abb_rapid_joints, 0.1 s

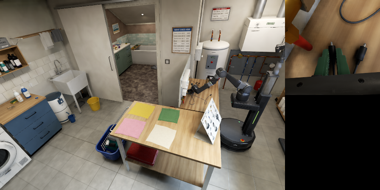R joints -22 63 65 -46 56 110, 742 77 16, 30 -52 -80, -87 -50 0, 13. Torso joints 456. Base. Camera 601 1948 1252, 37 -74 -56, -92 -39 -9
MoveAbsJ [-21.5,62.6,65.2,-46.1,56.1,109.8], vmax, fine, tool0;
g_MoveTo 12.7;
Set_torso [455.6];
Set_base [0.0,0.0,0.0];

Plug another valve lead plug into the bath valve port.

MoveAbsJ [-21.8,61.0,65.5,-45.7,56.6,108.1], vmax, fine, tool0;
g_MoveTo 0.0;
